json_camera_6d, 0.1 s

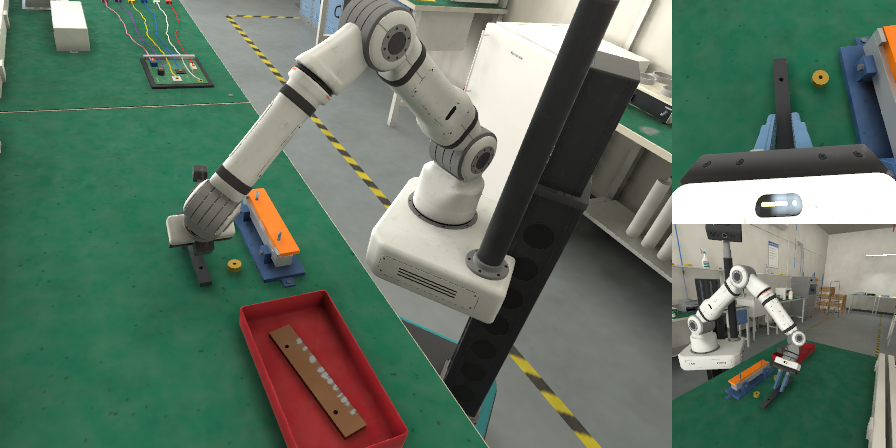R -277 34 1014, -38 27 89, 90 -13 42, 21. Base. Camera 689, 15 -80 -59
{"arm": {"position": [-0.277, 0.034, 1.014], "rotation": [-0.227, -0.955, 0.192, 0.897, -0.128, 0.422], "gripper": 0.021}, "base": [0.000, 0.000, 0.000]}

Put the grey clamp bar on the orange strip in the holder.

{"arm": {"position": [-0.268, 0.004, 0.995], "rotation": [-0.226, -0.955, 0.192, 0.897, -0.127, 0.423], "gripper": 0.000}, "base": [0.000, 0.000, 0.001]}
